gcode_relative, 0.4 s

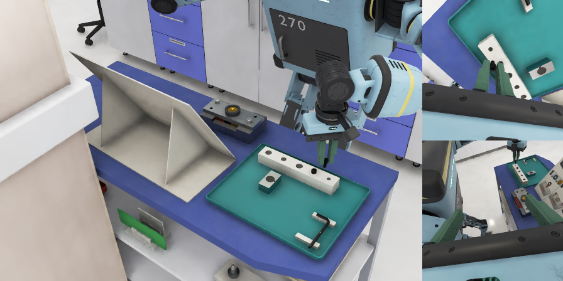R 261 -233 350, 8 88 -46, 100 -8 3, 110. L 487 292 88, 0 1 -100, 71 -71 -1, 12. Base. Camera 1270 663 839, -57 -53 -63, -65 76 -6

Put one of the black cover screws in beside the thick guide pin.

T2 G91 G1 X-25.8 Y-91.0 Z19.3 A-0.3 B-0.2 C6.3 S0.0
